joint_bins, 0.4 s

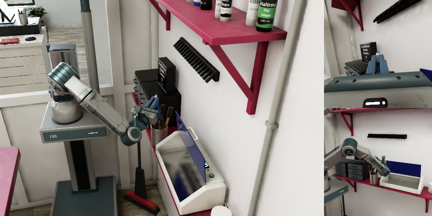R joints -8 53 39 97 67 92 -133, 326 439 279, -78 55 28, 57 82 -2, 8. Torso joints 582. Camera 1518 269 944, -85 14 -51, 16 99 1

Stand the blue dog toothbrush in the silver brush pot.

121 147 117 125 119 127 112 13 128
